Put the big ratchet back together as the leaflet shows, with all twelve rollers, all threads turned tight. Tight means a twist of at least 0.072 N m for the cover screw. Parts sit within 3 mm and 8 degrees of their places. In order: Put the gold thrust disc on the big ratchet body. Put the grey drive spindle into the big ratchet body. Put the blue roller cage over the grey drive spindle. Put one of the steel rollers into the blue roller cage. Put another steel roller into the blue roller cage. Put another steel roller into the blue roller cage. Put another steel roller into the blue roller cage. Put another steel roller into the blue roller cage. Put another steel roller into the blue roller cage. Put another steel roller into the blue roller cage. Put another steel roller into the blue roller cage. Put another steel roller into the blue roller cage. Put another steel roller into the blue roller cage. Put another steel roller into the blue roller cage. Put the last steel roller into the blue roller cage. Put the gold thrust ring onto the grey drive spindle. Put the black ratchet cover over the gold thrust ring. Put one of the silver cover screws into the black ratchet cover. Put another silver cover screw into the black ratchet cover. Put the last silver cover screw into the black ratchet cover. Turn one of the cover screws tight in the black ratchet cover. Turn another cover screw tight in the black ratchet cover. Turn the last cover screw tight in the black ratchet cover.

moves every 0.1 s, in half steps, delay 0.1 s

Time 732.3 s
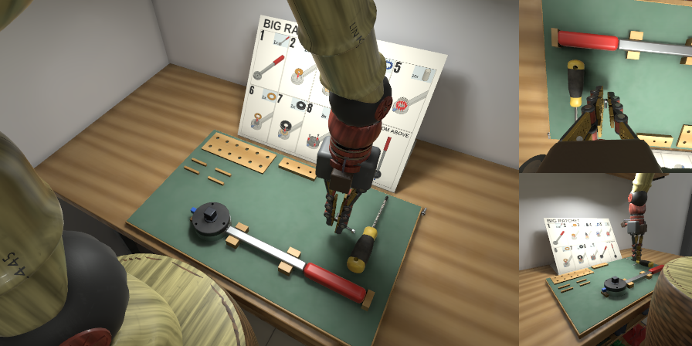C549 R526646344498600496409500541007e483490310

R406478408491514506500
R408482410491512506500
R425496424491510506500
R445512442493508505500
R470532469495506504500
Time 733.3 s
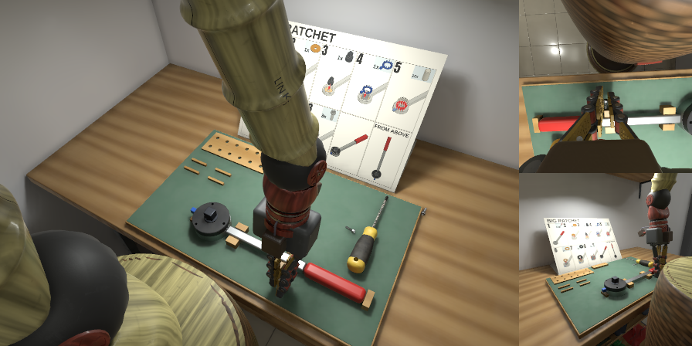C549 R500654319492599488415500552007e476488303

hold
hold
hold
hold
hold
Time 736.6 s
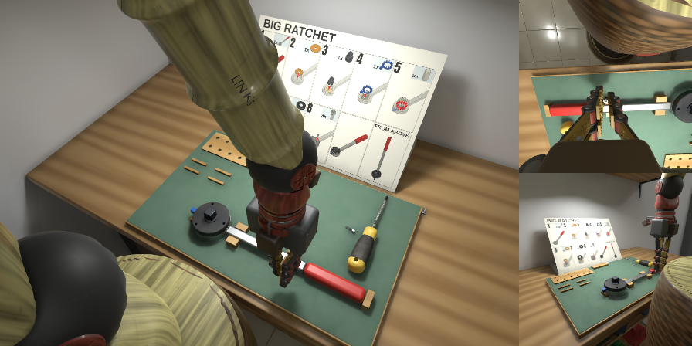C549 R502645320500600500415500552007e465483293

R493488503500486500500
R486478508500470500500
R483478511500442500500
R482488509501420502500
R483494511501408502500
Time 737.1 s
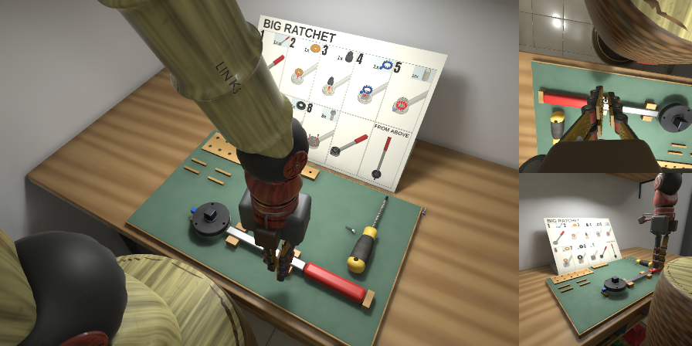C549 R499642322501600499404501527007e461481291

R481496512501406502500
R477496513501404502500
R475496512501404502500
R475496514503404501500
R477496513503404501500
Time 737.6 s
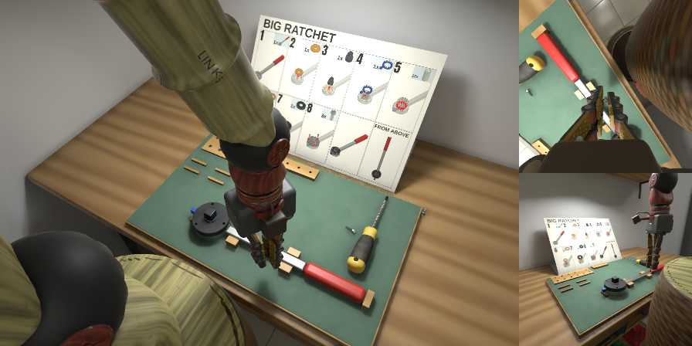C549 R494642325501600499415500447007e459481292

R477496513501406502500
R477498513501406502500
R475498514501404502500
R475498514501404502500
R475496514501404502500
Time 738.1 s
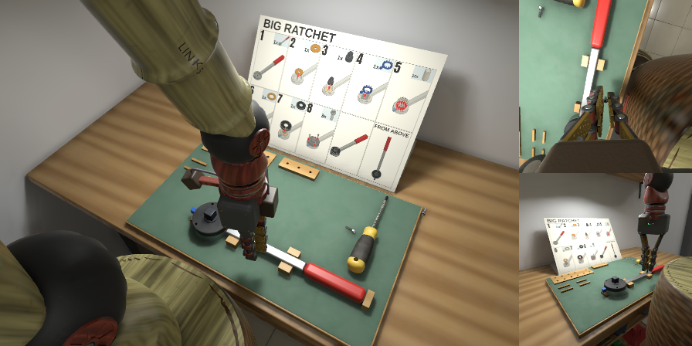C549 R488641329501600500482500402007e457480292

R477496513501404502500
R477496513501404502500
R477496513501406502500
R477496513501406502500
R477496513503404501500
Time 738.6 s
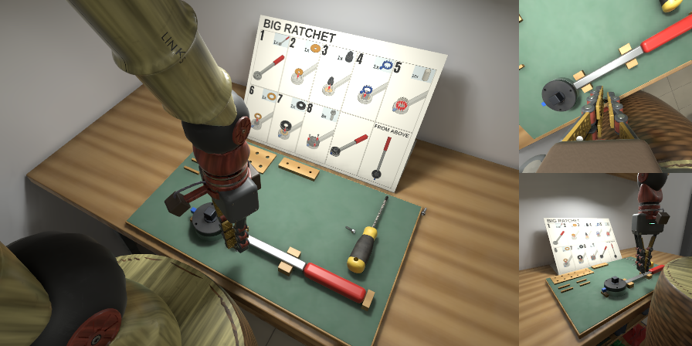C549 R482641333500600500560500420007e455480292

R477496513503404501500
R477496513501404502500
R477496513501404502500
R477498513501404502500
R477498513503406501500
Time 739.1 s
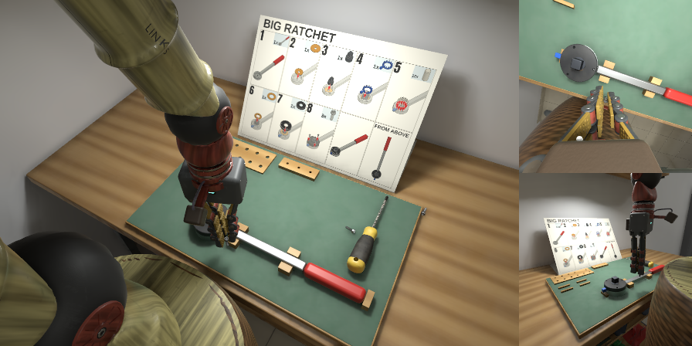C549 R476641337500600500600500491007e454480293

R477496513501406502500
R477496513501404502500
R477496513501404502500
R477496513501404502500
R477496513501404502500e494502500
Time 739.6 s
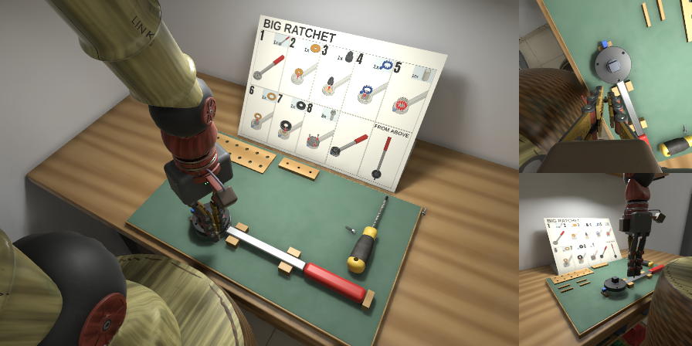C549 R470641341500600500574500568007e453480295

R477496513501404502500
R477496513503406501500
R477496513503406501500
R477498513501404502500
R477498513499404503500
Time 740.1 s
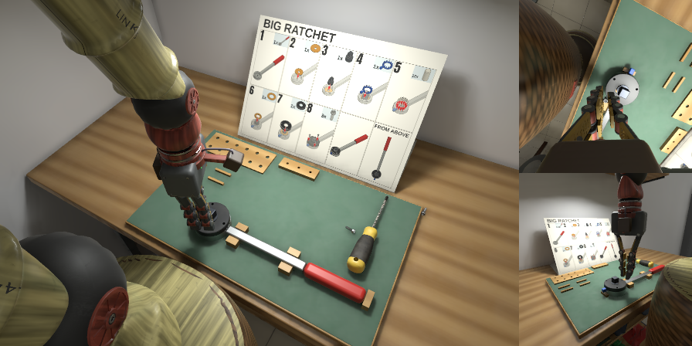C549 R464640345500600500500500600007e451481295

R479498513501404502500
R482498509501406502500
R485500506501412502500
R485508506501436502500
R485516506501464502500
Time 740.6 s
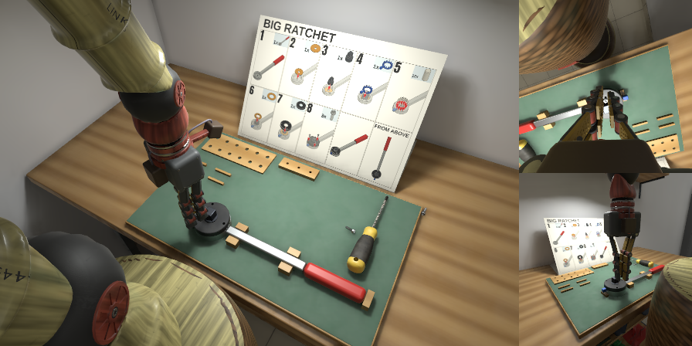C549 R459641348500600499428501570007e451481298

R491512504500484500500
hold
hold
hold
hold
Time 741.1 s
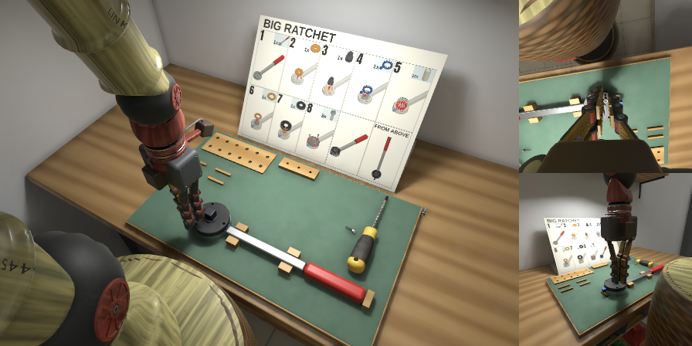C549 R458643349500600499421501562007e451482301

hold
R501498497
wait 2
R502500495
R502502493
R500502496
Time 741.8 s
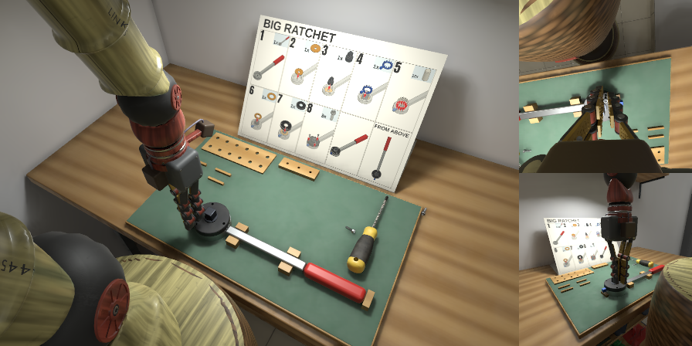C549 R458643349500600499421501562007e451482301

R499502498
R499504498
R501506497
R501506497
R501504497
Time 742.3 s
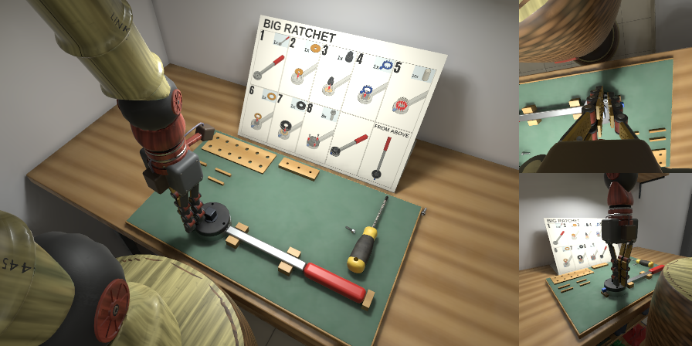C549 R458645349500600499421501562007e451483303

R501502497
hold
hold
hold
R501502497
R501506497
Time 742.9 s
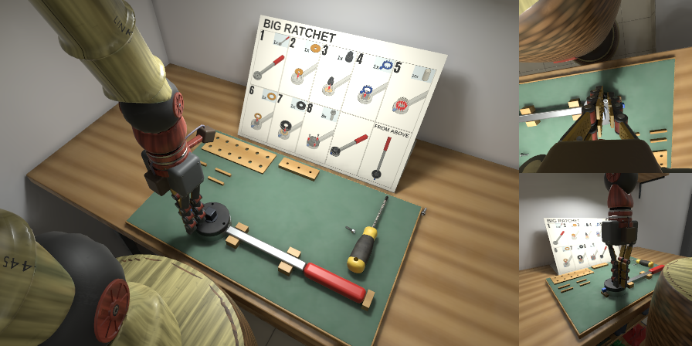C549 R458646349500600499421501562007e451483304

R501508497
R501506497
hold
R501500497501500502510
R501498497501500502508
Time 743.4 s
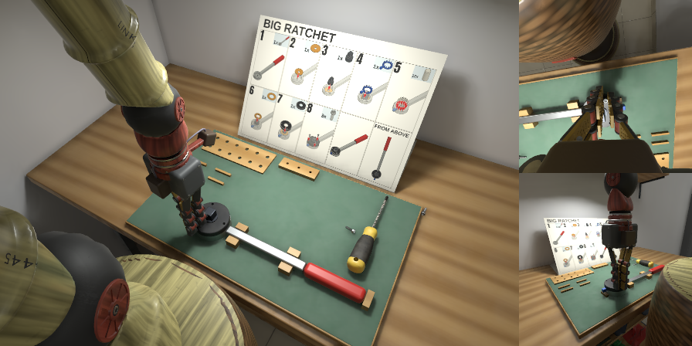C549 R458648349500600499421501562007e451484306

hold
hold
hold
hold
hold
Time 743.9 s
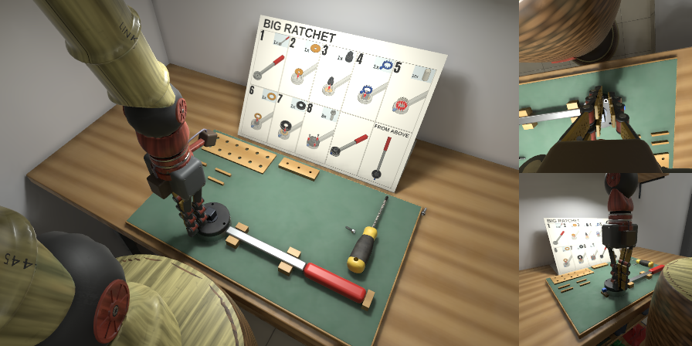C549 R458648349499600499421500562014e452485306

hold
hold
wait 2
R503474497
R506456498500506500500
R521456498502530499500
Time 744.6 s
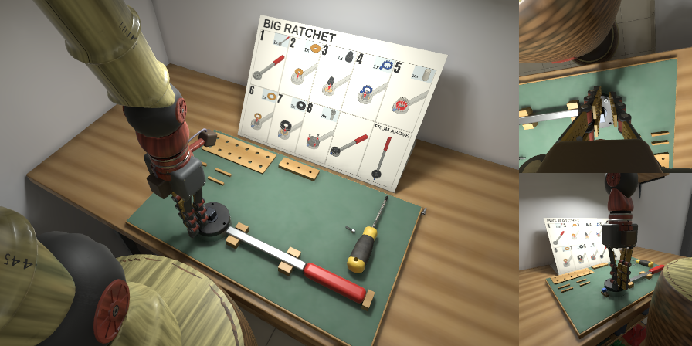C549 R458647349499600499421500562016e451484305

R535474497499558498505
R548490496499580498500
R554498500499590498500
R558502499500594500500
R557502497499594498500
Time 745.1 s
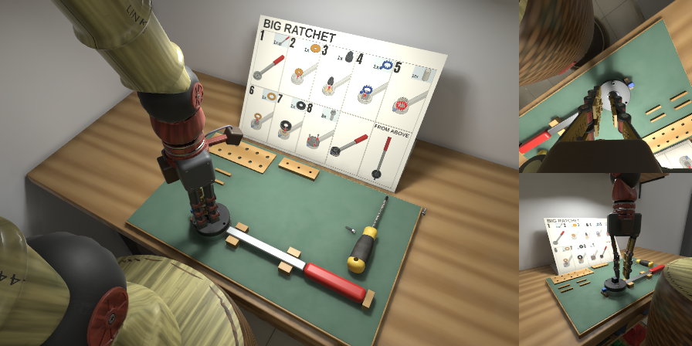C549 R467641349499600500460500592016e453482300

R556502495499594498500
R557502497499594498500
R558502499501594497500
R558504499499594496500
R557504497499594496500
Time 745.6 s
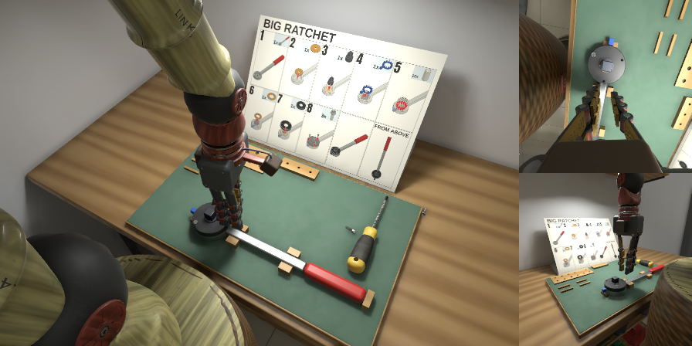C549 R481642349498600500540500592021e459483303

R557504497499594498500
R557502497499594498500
R557502497499594498500
R557502497499592498500
R555504498499592498500
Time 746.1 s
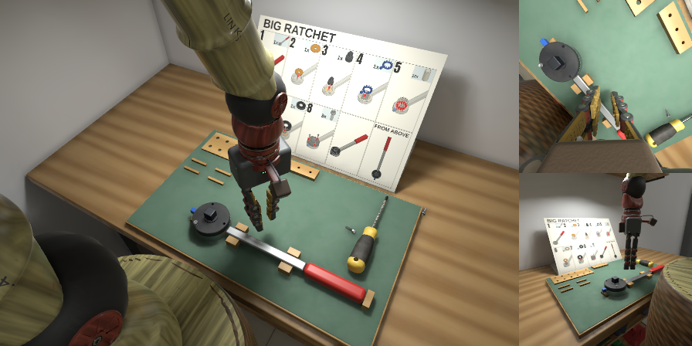C549 R495644349499600500594501534020e466484306

R555504498499594498500
R555504498499594498500
R557502497499594498500
R556502495499592498500
R554502496499592498500
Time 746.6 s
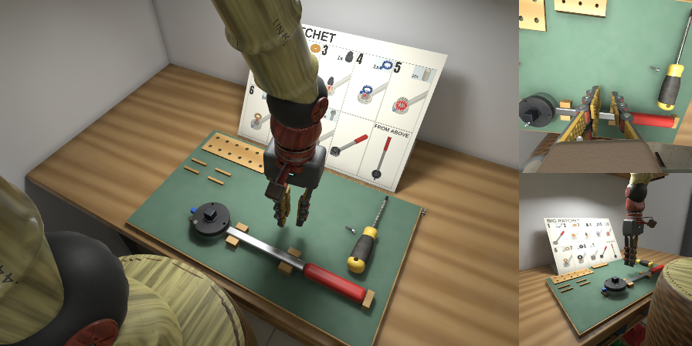C549 R509645349499600501589501455021e473487308

R555502498499594498500
R555502498497594499500
R555504498499594498500
R555504498499592498500
R555502498499592498500
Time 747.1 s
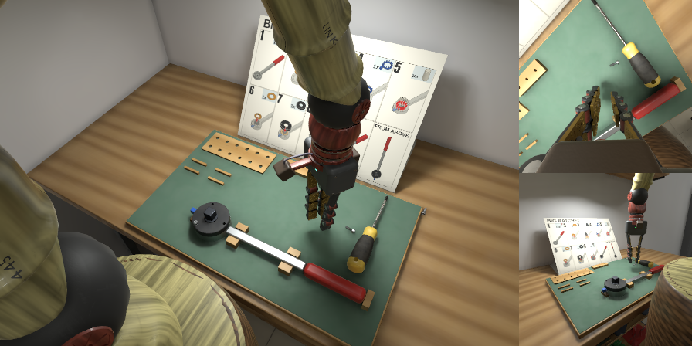C549 R523647348499600500528500404021e482490311

R552502496499592498500
R546506497499588498500
R535514497499566498500
R525518499499540498500
R510514498500518500500
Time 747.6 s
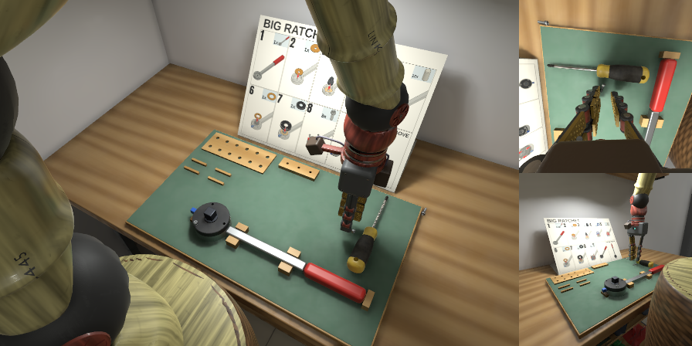C549 R536649348500600500456500410021e490493312

hold
R497498499
R497496499
hold
hold
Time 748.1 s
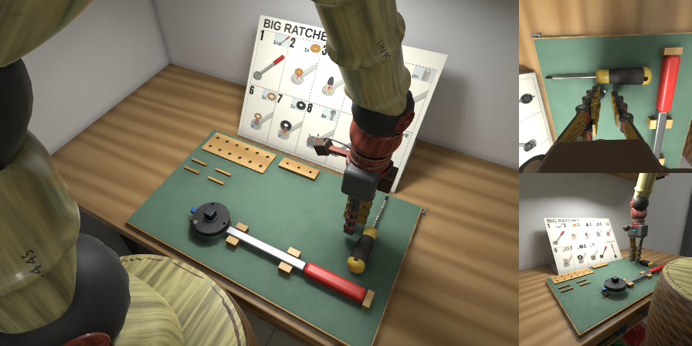C549 R538651348499600500449500414021e492495313

hold
hold
R496496500
hold
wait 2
R502500499501508497500
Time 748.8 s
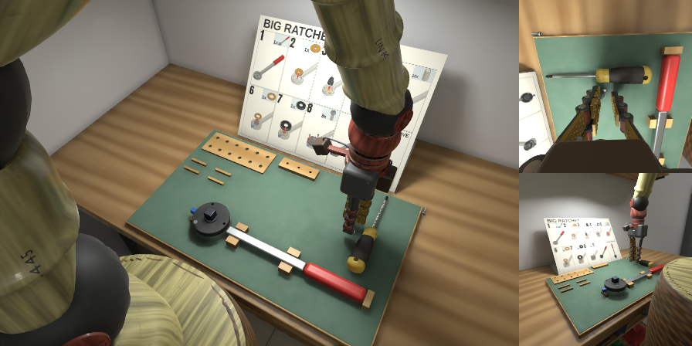C549 R537651348500600500449500414021e491495313

R504504500501516497500
R502508499
R499512498500506500500
R497512499
R497512499
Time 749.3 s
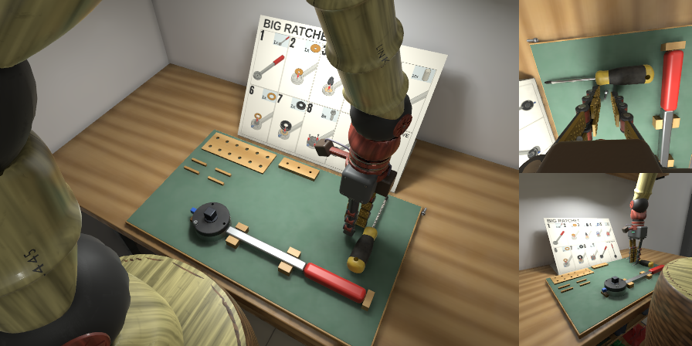C549 R538653348500600500443500418021e493496314

R497512499
R497512499
R497508499
hold
R499502498500500500490
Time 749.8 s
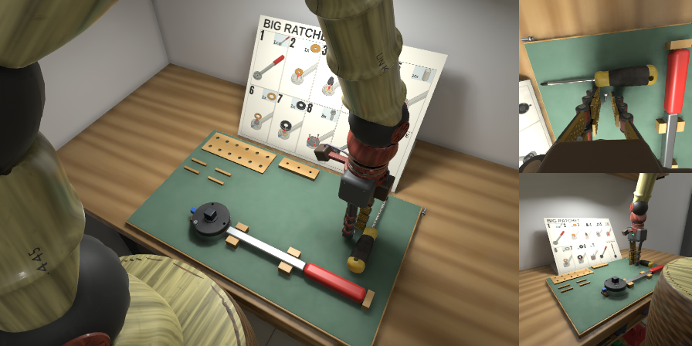C549 R538656348501600500443501418020e494498315

R499502498500500500490
R499500498500500500490
hold
hold
R497500499500500500491
hold
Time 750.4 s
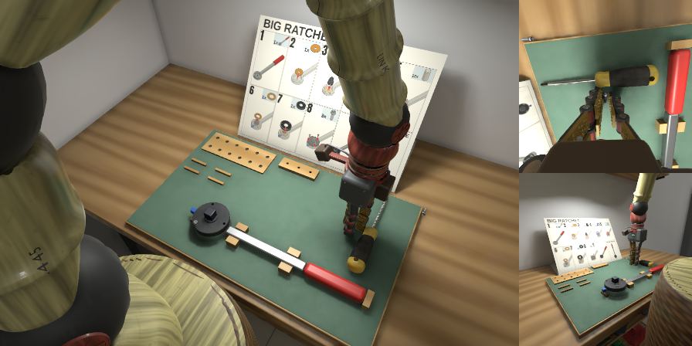C549 R538656348500600500443500418010e494498315

hold
hold
R497498497500500500497
hold
hold
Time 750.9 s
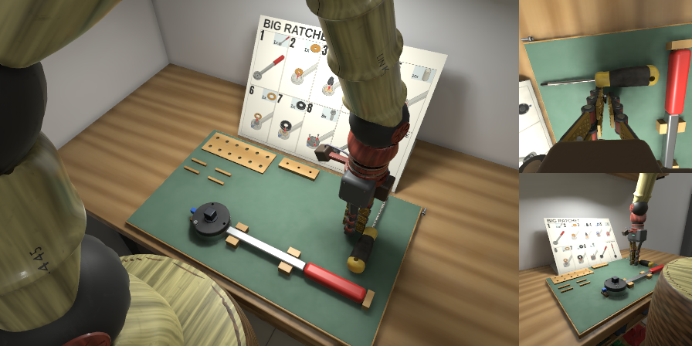C549 R538656348500600500443501418008e494498315

hold
R496494500
R494490502
R487488510
R479492513
R477498513
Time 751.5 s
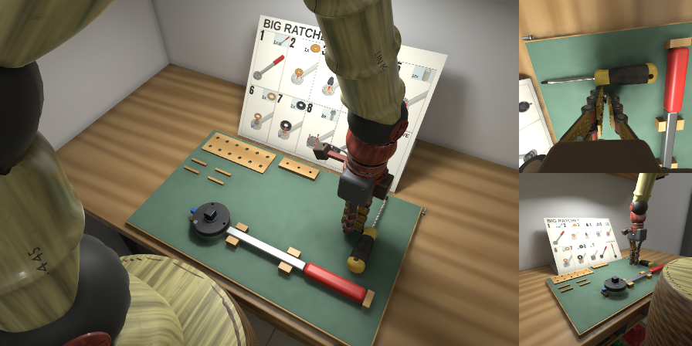C549 R537655349500600500443501418007e493497315

R482502509
R491504504
R496504500500500500510
hold
hold
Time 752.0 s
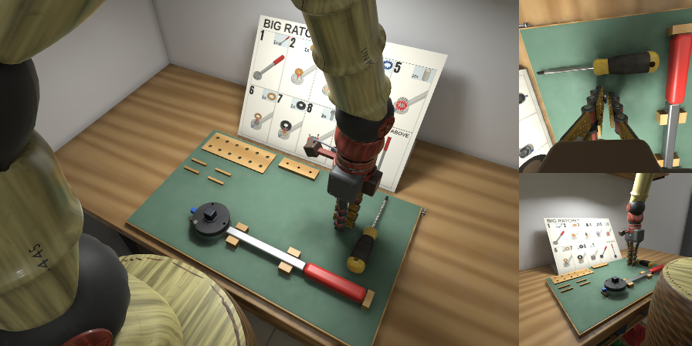C549 R534656351500600500443500418007e492497317

hold
hold
hold
R500498500
R505494496
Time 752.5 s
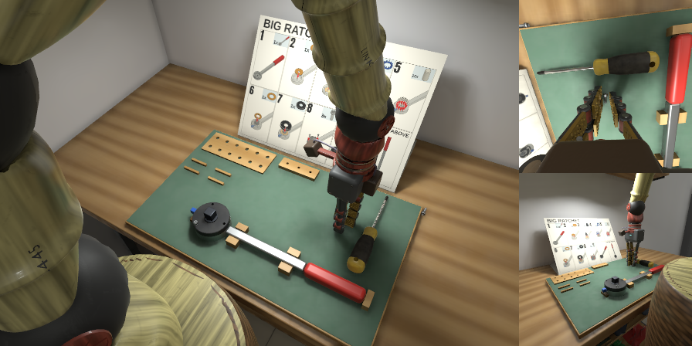C549 R534656351500600500443500418017e492497317

R510490492
R513486489
R511484489
R505488491
hold
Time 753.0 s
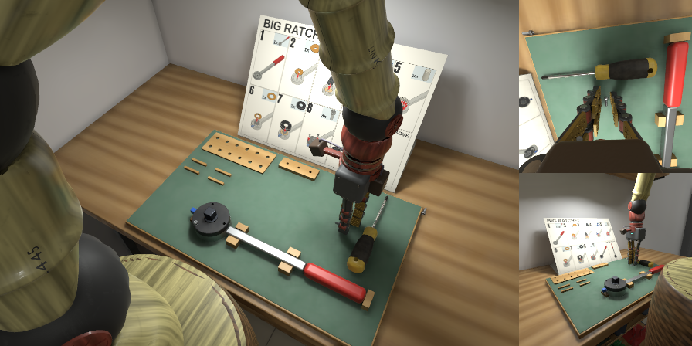C549 R536654350500600500443500418018e492496315

hold
hold
R498500501500506500500
R496504501500514500500
R496510501
R496512500
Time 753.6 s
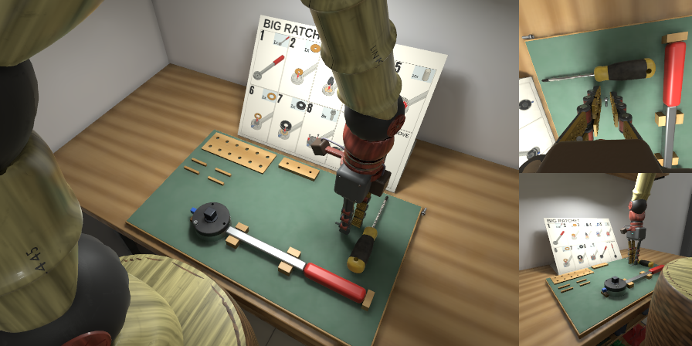C549 R536655350500600500439500420018e492497315

R497508499
hold
R499502498500500500483
hold
hold
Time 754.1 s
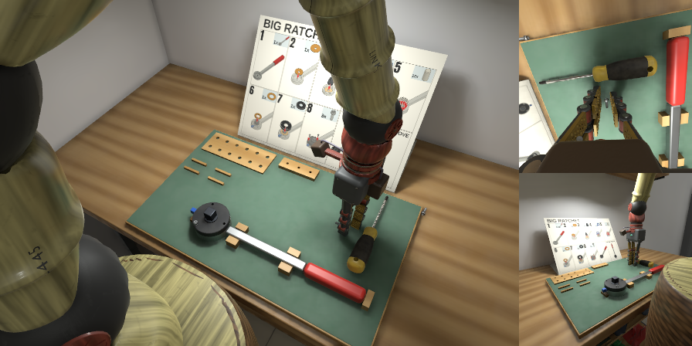C549 R536656350500600500438500422017e493498316

hold
hold
R497500497
hold
hold
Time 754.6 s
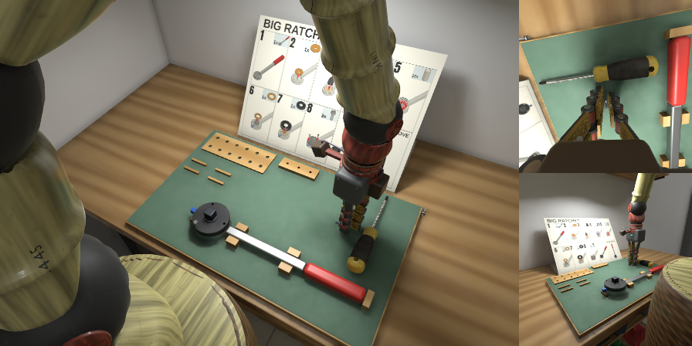C549 R536656350500600500438500422008e493498316

hold
hold
hold
hold
R490476491500506500500
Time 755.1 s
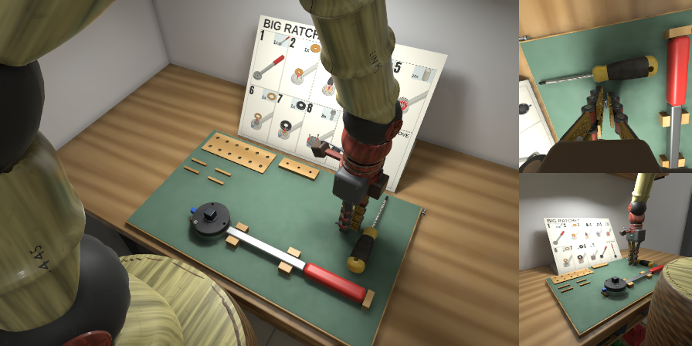C549 R536656350500600500438500422007e493498316

R480456482497518499500
R459452462497546497500
R437468445494574496500
R422480434491592495500
R421484430490594496500
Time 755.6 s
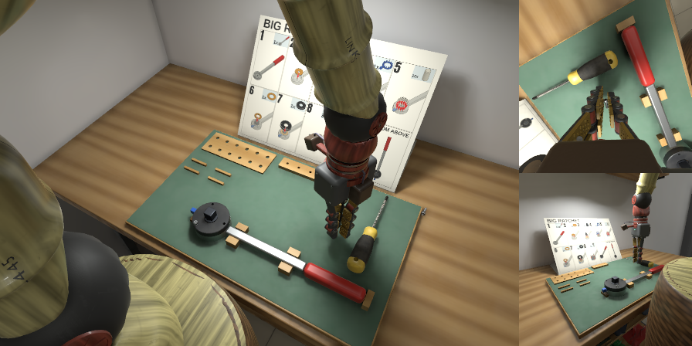C549 R527649341502600497414500450007e485491310

R420484428489596500500
R420486428490596502500
R421488430490594502500
R425492435490588502500
R443508449493566503500
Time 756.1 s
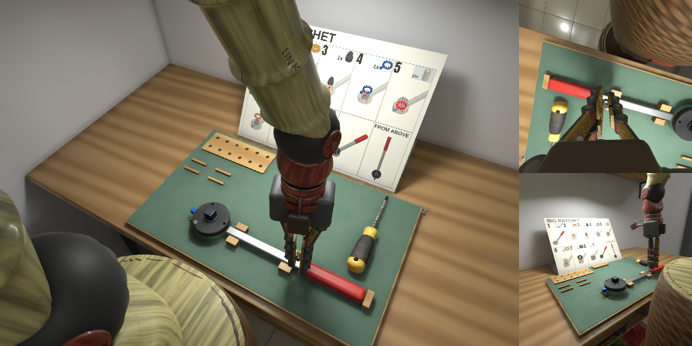C549 R507646324497599489404500529007e472486301

R466528468494540502500
R483542485497518503500
R494544496
R499528498
hold
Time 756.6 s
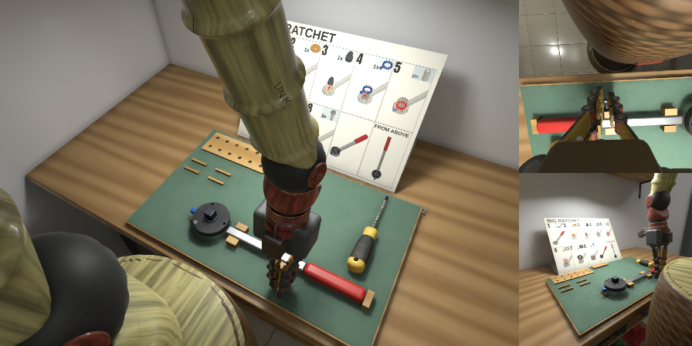C549 R500655319492599487415500552007e475489302

hold
hold
hold
hold
hold
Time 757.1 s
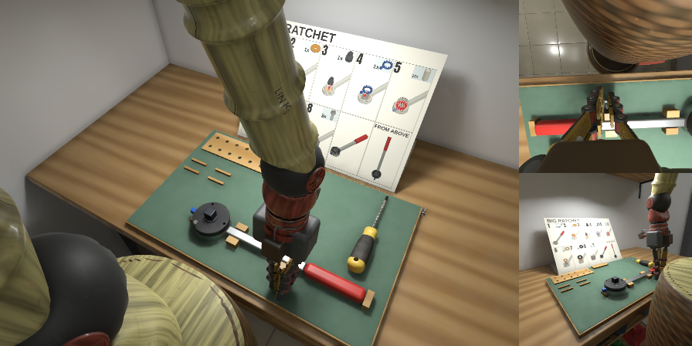C549 R500655318492599488415500552007e476490303

hold
R501498497
hold
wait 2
R503496501
R504496505501500497500
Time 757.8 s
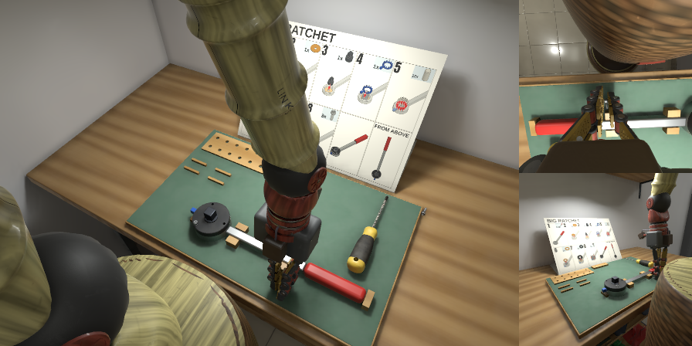C549 R501655318492599488415500552007e476490303

R504494505503500497500
R501494502
R502490499506502498500
R503488501507502497500
R503488503507500495500
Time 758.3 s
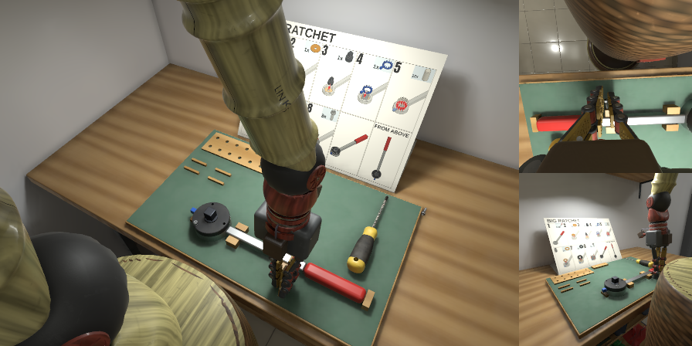C549 R501654319494599490415500552007e475489302

R505488507507500495500
R506486510509500494500
R510486513510500494500
R513488516512500493500
R516490517512500491500
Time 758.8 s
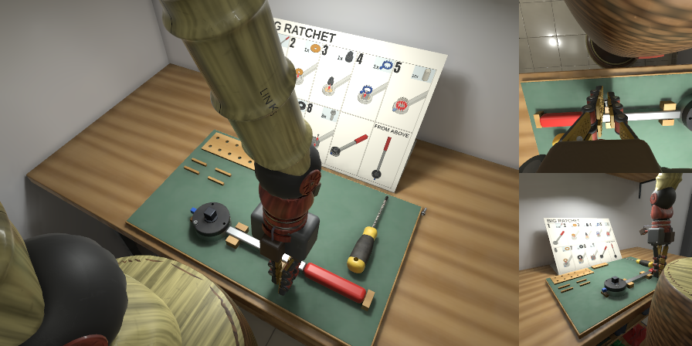C549 R502652320497600495415500553008e471487299

hold
hold
R503500501502500499500
R498496494
R496484489
